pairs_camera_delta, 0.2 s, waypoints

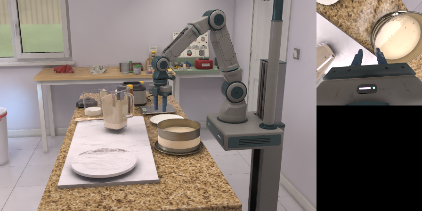R 10 15 1781, 0 96 28, 78 17 -60, 39. Base. Camera 669, -1 -96 -27

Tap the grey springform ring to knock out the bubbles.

position x=+6 y=+23 z=-15 rotation rx=-0.1 ry=-0.1 rz=-0.1 | base forward=+0 left=+0 turn_left=+0.0
